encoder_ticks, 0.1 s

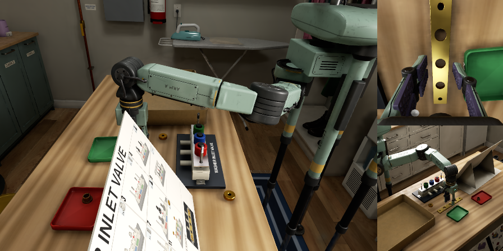R joints -62 104 87 77 77 96 73, 773 222 919, 0 0 -100, 100 0 0, 43. Torso joints 610. Base. Camera 638 844 1383, -4 -85 -52, -100 2 4
1344,3232,3035,2930,2924,3142,2881,43,610,0,0,2048

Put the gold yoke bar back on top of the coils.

1342,3230,3036,2933,2926,3139,2880,43,610,0,0,2048
